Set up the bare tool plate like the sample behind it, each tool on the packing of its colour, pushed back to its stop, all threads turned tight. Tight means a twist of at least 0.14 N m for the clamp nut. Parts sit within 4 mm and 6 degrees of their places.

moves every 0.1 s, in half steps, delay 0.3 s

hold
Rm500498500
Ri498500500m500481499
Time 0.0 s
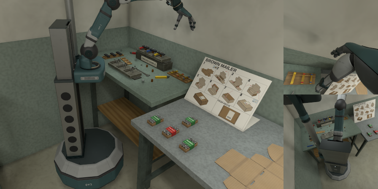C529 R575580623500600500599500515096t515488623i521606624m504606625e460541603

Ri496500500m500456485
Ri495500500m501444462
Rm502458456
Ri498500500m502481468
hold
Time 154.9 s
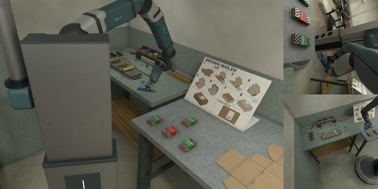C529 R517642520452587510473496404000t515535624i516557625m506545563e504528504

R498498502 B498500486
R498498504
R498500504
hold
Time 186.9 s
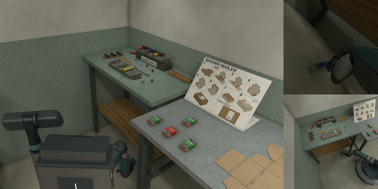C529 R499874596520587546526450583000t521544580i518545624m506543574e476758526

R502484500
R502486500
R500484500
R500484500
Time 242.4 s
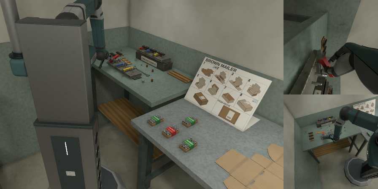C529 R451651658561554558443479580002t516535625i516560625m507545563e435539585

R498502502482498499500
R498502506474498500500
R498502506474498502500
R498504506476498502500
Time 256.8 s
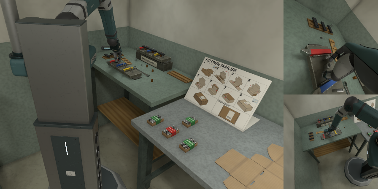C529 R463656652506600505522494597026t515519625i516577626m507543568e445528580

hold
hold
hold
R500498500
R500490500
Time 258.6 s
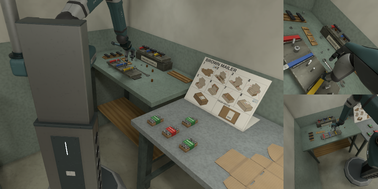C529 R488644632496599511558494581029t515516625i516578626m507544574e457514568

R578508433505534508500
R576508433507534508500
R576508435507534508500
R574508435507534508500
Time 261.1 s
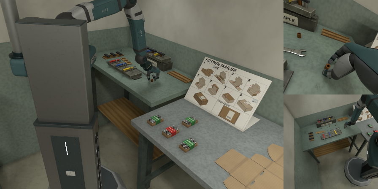C529 R527664598491595529595500530013t516527624i516566625m507544574e485531554

hold
R502500502t500505500i501494500
Rt500505500i501494500
Rt500504500i501495500
Rt500501500i500497500
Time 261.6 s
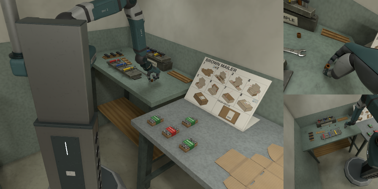C529 R527664598491595529595500530008t515530624i515563626m507544574e485531554

Rt500504498i500495498
Rt500509497i501491497m500500497
Rt501512496i502489496
R500498500m500500497
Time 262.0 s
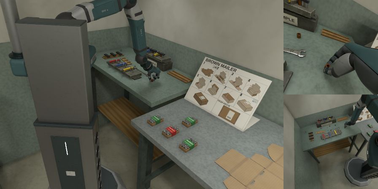C529 R528664598491595529595500530004t515533625i516559626m507544574e485531554

R500488500t501512497i502489496m500500497
R500474500m500500497
R500452500m500500497
R496436502
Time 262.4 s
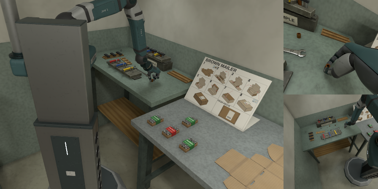C529 R528664598491595529595500530002t515534624i516558625m507544571e485531554

R481426517500494500500t501512496m500500497
R462428534500490500500
R443450553500484500500
R428478564498480500500m500500497
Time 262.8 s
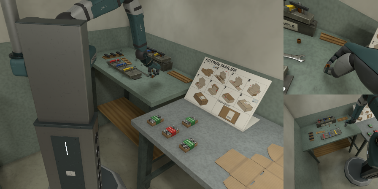C529 R528654598491595529595500530002t515534624i516558625m507544568e483522552

R421494571500478500500
R419498573500478500500
R419500575500478500500
R419500575500478500500
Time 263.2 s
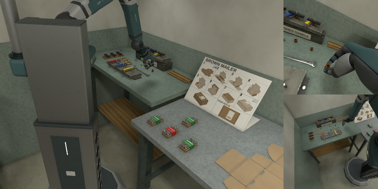C529 R516644608488595527592500540002t515534624i516558625m507544565e474513555

R417500573500478500500
R417500573500478500500
R417500573500478498500
R417500573500478500500
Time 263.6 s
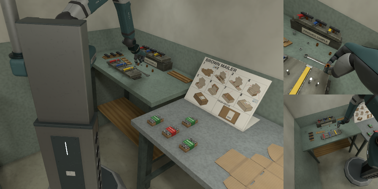C529 R500644623485596525584499555002t515534624i516558625m507544563e465514563

R417500573502480500500
R419498571502480500500
R426500563500482500500
R434500556500484500500
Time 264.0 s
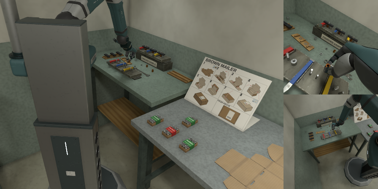C529 R483644638481596522574499568002t515534624i516558625m507544563e456516570

R445498547502488500500
R456498537502490500500
R468500526
R479500517500496500500
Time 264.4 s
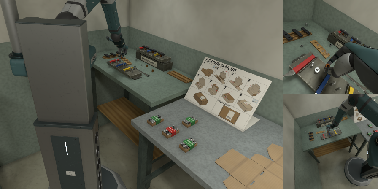C529 R467644652479596519564499577002t515534624i516558625m507544563e448519575

R489498509
hold
hold
R498510498502500498500
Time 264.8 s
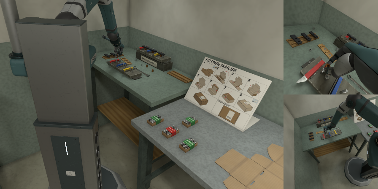C529 R460644658478596519560498580002t515534624i516558625m507544563e444521577

R496522496504498498500
R498534498
R500542500502500500500
R500540500
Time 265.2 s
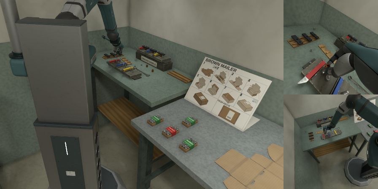C529 R460644658478596519560498580002t515534624i516558625m507544563e444521577

R500532500
R500524498
R500516498
R500508500
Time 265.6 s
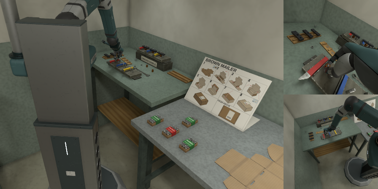C529 R460652658479596520559496580002t515535624i516558625m507544563e444527580

hold
hold
Rt501508498i501491497m500501500
Rt500503499i500497499
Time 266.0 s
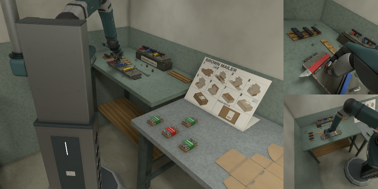C529 R460656658479596520559496580001t515535624i516559625m507544563e445531581

Rt500499500i500501500m500499500
Rt500497500i500503500m500499500
Rt500495500i500505500
Rt500482500i500517499m500501504
Rt500484500i499517500m500500504
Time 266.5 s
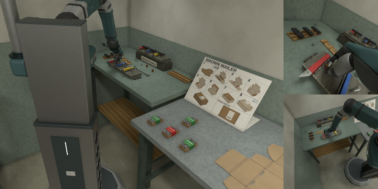C529 R459656658479596521559496580003t515534624i516560626m507545563e445531581

Ri499512500m500499507
Rt500496500i500504500m499499507
R500500500m499500506
hold
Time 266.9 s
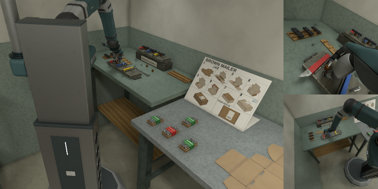C529 R459656658479596521559496580024t515520624i515574625m507544566e445531581

Ri500501500
Rm500500501
hold
R500498500
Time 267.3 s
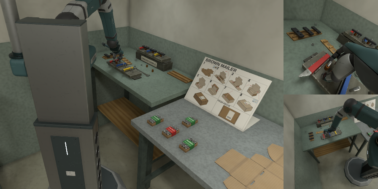C529 R460656658479596521559496580029t515516624i515577625m506543574e445531581

R500488500
R500476500
R504456500
R512444501498498496500
R540448505495494490500i500499500
R569460510491490483500
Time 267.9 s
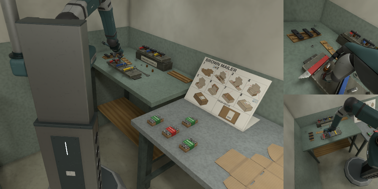C529 R460652658479596521559496580030t515516624i515578625m506543574e444528580

R591478514489488479500
R599492512487486477500
R602500510487484477500
R602500510487484477500
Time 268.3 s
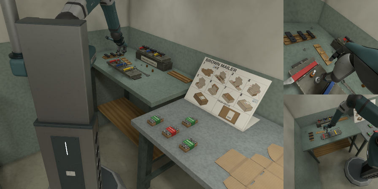C529 R470642659486598516555494584029t515516624i515577625m506543574e447522577

R604500511487484479500
R601500512487484479500
R599502512487482479500
R598506510487482481500
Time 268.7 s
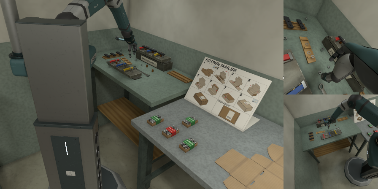C529 R492642661502600505543495590029t515516624i515577625m506543574e455527576

R580524507489486485500
R556544506493490490500
R530552502
R510548501500498496500
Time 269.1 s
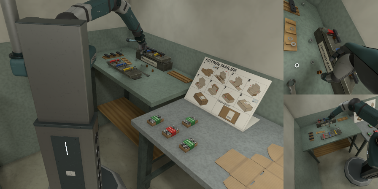C529 R513643663515599496531499595029t515516624i515577625m506543574e463538575

R502538498
R500526500
R500512500
hold
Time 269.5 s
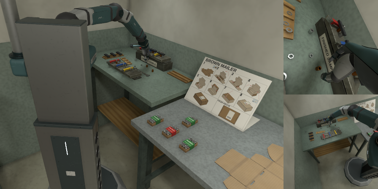C529 R519654664519598494528500596029t515516624i515577625m506543574e466551575

hold
R498502500500498498500t500506500i500494500
R498504502498494496500t500502500i500498500
R498508502499488492500t501506499i501495499m500500499
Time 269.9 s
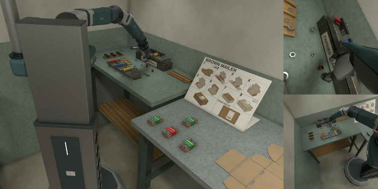C529 R519656664520598494528500596029t515516624i515577625m506543574e466554575

R498510500499486488500t500504500i500495500m500500501
R498512500497484486500t500504500i500496500
R498512502497484488500t500503500i500497500m500500501
R498520502499488490500t500504500i500496500
